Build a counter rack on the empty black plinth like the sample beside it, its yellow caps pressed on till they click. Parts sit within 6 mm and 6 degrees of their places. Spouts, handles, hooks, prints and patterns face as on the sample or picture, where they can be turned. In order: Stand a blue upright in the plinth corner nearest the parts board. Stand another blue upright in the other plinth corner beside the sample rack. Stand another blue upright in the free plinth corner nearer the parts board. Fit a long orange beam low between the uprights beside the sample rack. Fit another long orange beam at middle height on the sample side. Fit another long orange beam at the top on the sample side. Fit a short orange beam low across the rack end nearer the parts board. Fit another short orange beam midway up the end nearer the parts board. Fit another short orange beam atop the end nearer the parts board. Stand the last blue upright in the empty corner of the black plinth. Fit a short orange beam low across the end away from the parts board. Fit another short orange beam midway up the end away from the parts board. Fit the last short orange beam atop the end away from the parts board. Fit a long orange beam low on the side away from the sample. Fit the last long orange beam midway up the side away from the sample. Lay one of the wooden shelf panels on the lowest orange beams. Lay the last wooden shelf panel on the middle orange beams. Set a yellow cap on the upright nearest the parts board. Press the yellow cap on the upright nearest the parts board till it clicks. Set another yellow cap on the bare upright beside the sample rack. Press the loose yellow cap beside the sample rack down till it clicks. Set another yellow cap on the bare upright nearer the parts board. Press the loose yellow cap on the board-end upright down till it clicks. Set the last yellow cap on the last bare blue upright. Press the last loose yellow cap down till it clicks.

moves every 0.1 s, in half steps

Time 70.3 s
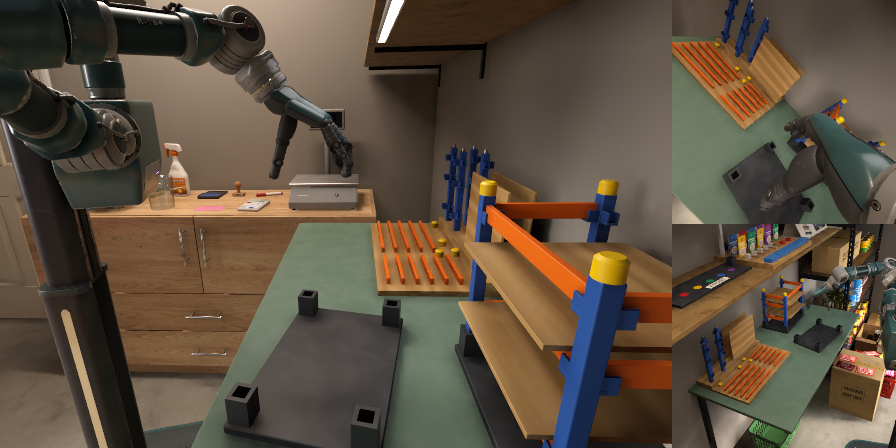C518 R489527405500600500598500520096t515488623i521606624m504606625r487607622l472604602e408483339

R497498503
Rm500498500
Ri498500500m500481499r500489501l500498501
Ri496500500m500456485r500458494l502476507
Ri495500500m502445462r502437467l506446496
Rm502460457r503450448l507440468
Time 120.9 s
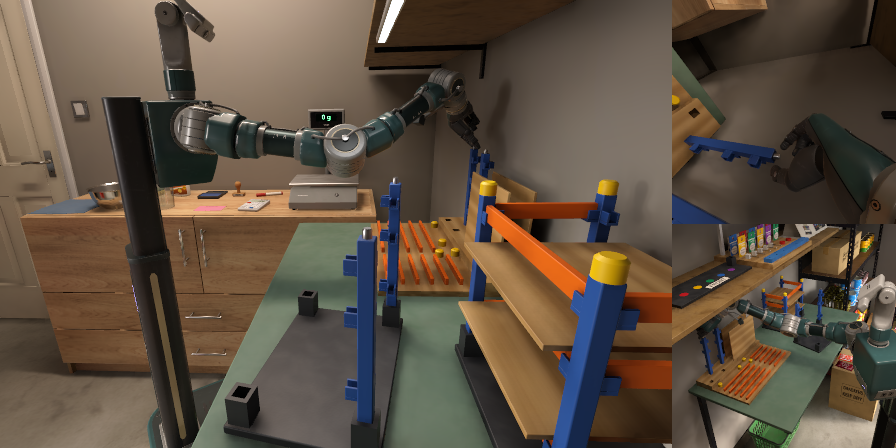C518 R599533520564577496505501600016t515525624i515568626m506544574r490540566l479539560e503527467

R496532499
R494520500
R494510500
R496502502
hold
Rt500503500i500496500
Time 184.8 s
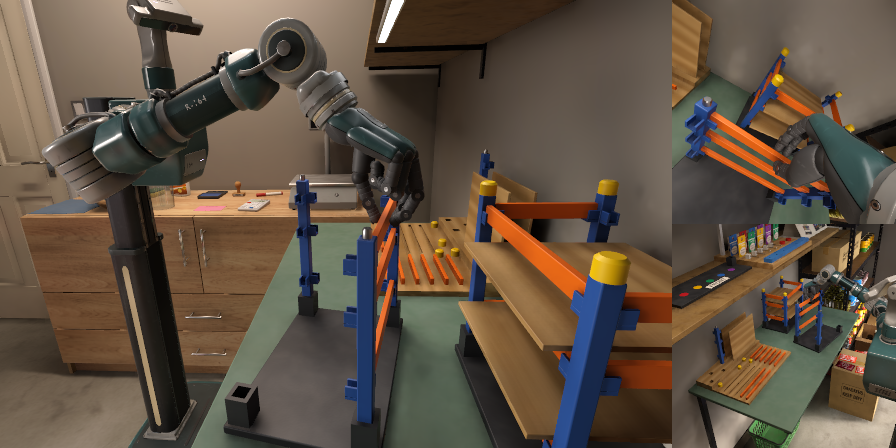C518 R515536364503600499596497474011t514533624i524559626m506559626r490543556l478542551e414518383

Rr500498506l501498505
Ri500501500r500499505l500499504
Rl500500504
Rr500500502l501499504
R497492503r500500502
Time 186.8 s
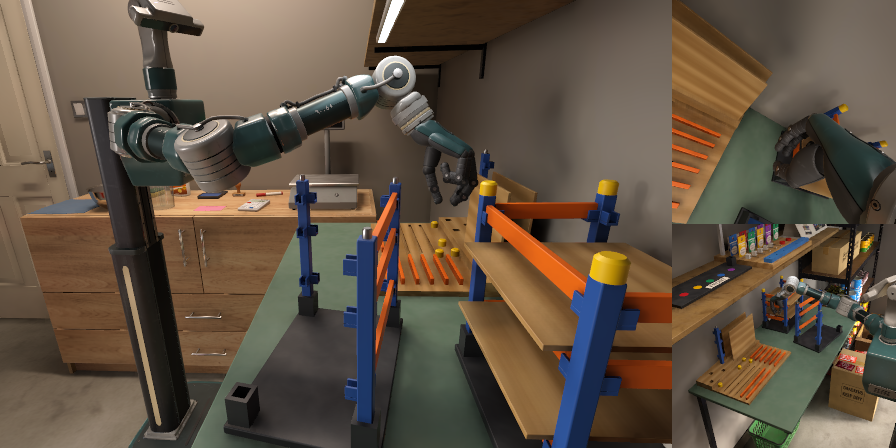C518 R550544413497600494597501477013t514533624i524560626m506561626r490540566l479539559e448520405

R545554589498496506500e550510562
R540560585500494503500e539516555
R535566581503492500500e535522551
R532572579504490498500
R531574574504490495500
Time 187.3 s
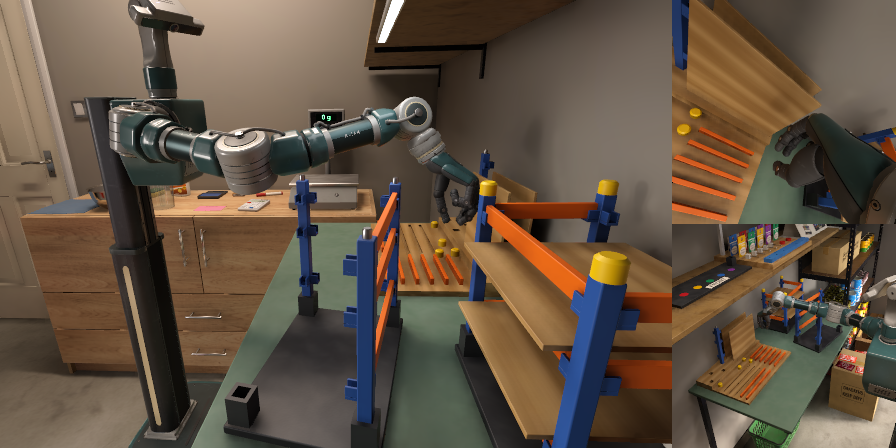C518 R561561434496600494599503484013t514533624i524560626m506561626r490540566l479539559e458524419

R528578572504490495500
R525578566504490495500
R521578561507490495500
R518574550504490495500
R513568537503494497500
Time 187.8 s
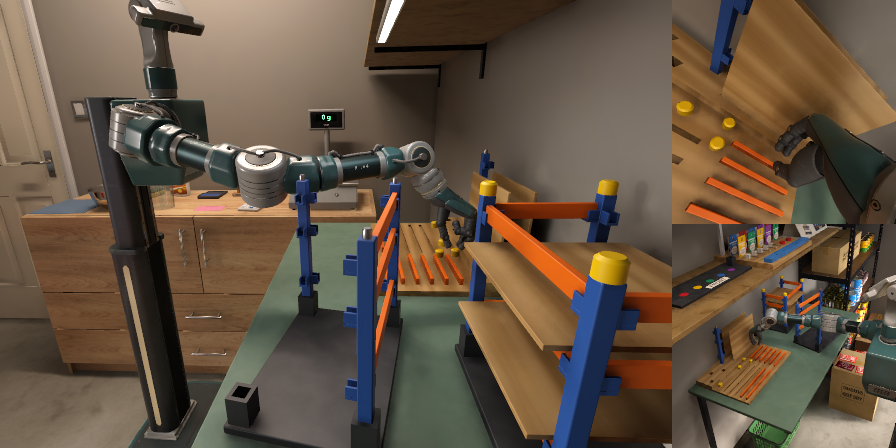C518 R567581449499600498600501493013t514533624i524560626m506561626r490540566l479539559e462534430

R506552527503496497500
R501536514
R498520506
hold
hold
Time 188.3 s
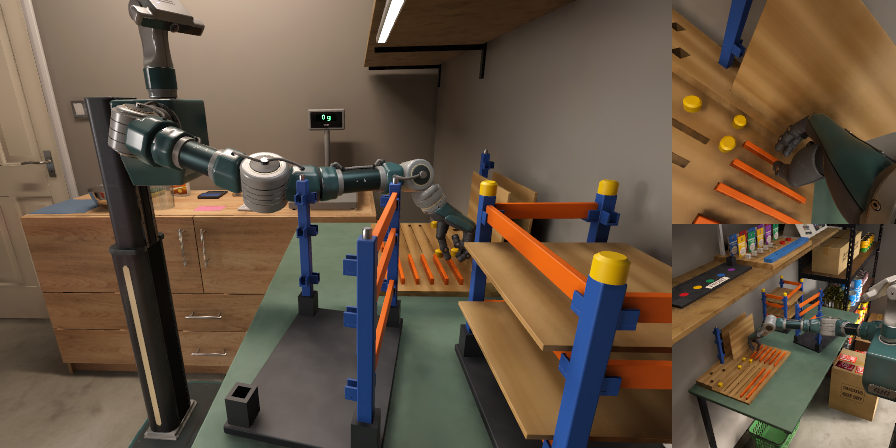C518 R568589452500600499600500494013t514533624i524560626m506561626r490540566l479539559e463538434

hold
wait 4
R496504502
R497510500
R497520500
R497524503500500497500
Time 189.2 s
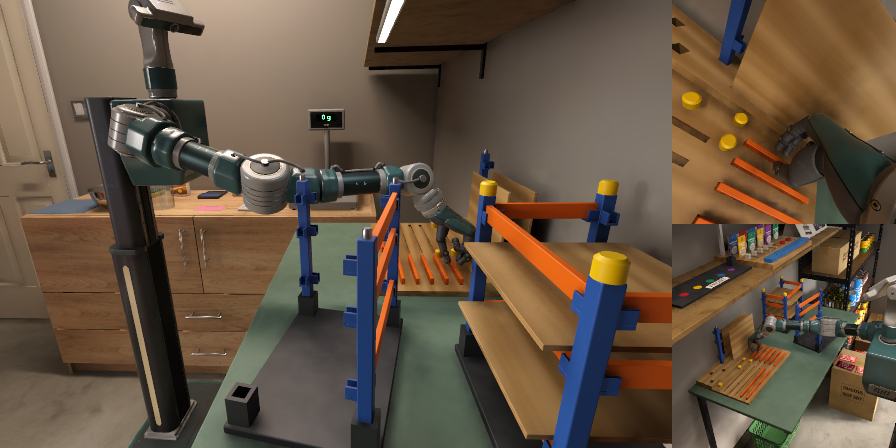C518 R568591451500600499600500494013t514533624i524560626m506561626r490540566l479539559e463538435

R497522503
R496514502
hold
hold
hold
Rt501504500i500495500m500495500
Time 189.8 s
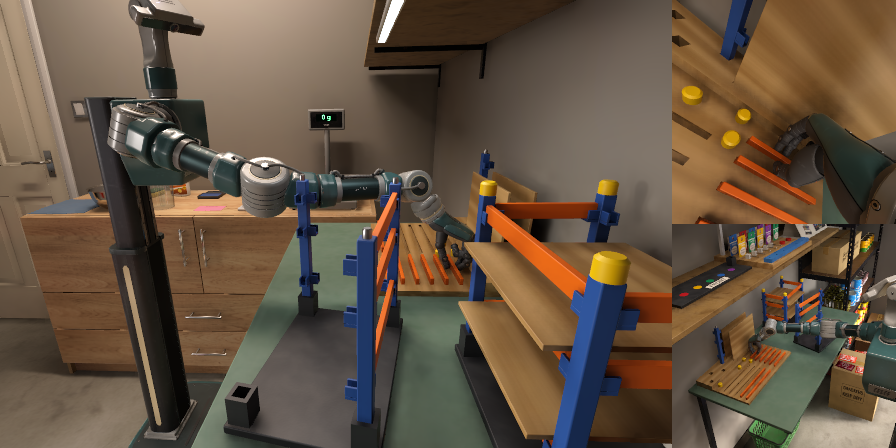C518 R568594452501600499600499494012t514533624i524560626m506561626r490540566l479539559e462540435

hold
Rt500504500i500494500m500494500
Rt500500501i500494500m500494500
Rt500503499i499497499m500498499
Rt501512496i498495497m500496497r500501498l500500499
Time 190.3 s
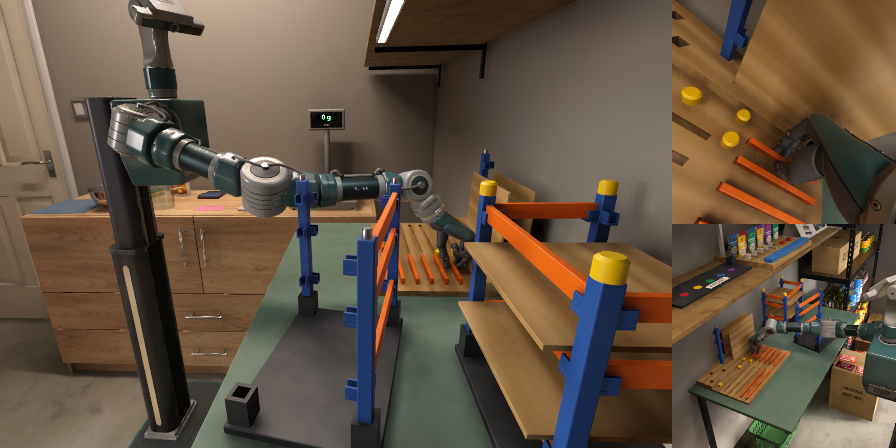C518 R568594451501600499600499494005t515535625i524554626m506555626r490540566l479539559e462540435

Rt502520492i498493496m499494495r500500497l501500497
Rt503521492i498491496m499492495
Ri498490496m499491495r500500497l501501497
Rr500500497
Rl500500498
Rm499491496r500500497l500500498
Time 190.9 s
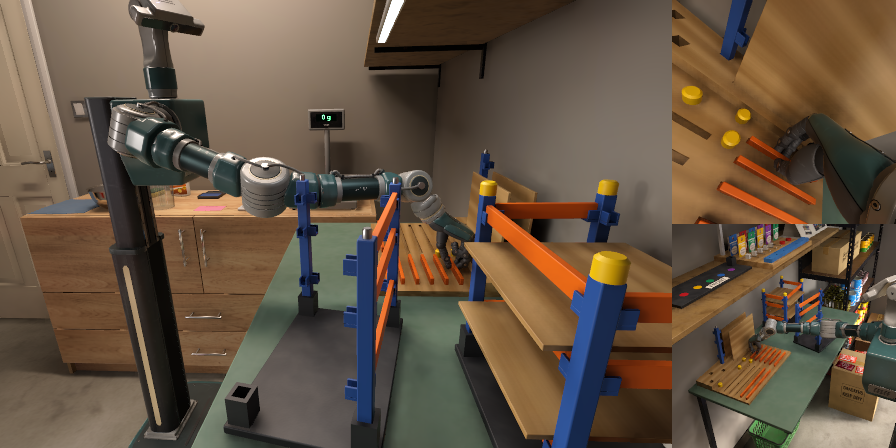C518 R568594451501600499600499494003t515537624i524555625m506555625r490540561l479540555e462540435

hold
R496492502t502519493r500501497l500501498
R496482502
R497462500e505478494
R494440500499500502500r500501498l500501498
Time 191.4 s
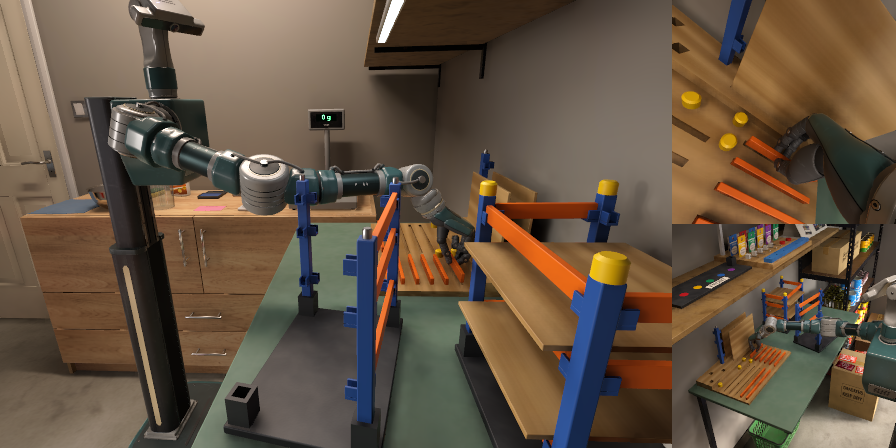C518 R568589451501600499600499494003t515537624i524555625m506555625r490541558l478541552e462539434

R485424495499496502500
R474416488497494503500
R463412479497492503500r500502499
R459408477495490503500
R453408475495490503500
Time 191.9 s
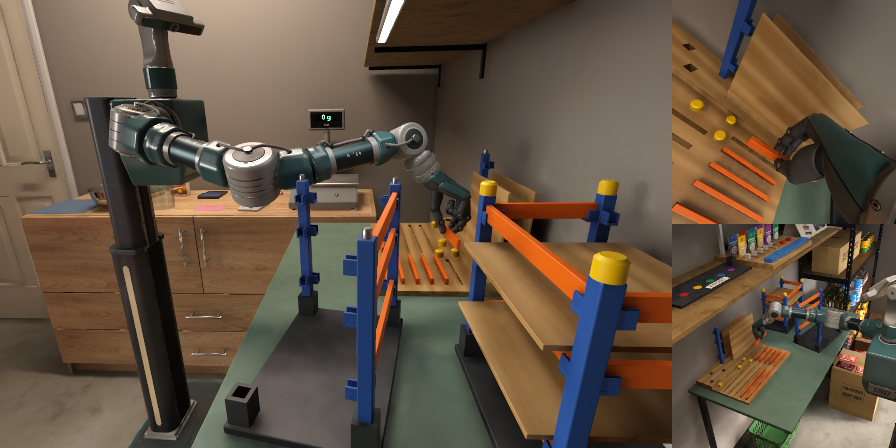C518 R561568446499600496600501500003t515537624i524555625m506555625r490543555l478541551e459531423

R450406472493488505500
R445408466495484506500e475462452
R442410460496482505500e471458448
R438414452497480503500e464468447
R438418446497478503500e463472452
